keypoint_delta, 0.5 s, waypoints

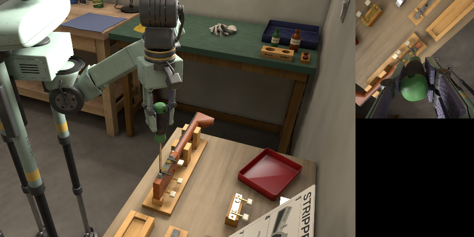R -29 410 596, 1 100 -4, -91 -1 -41, 33. Base. Camera 689, 1 57 82, 100 -3 0

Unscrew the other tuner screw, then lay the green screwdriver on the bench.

R500500499483498449516502550 B500500500
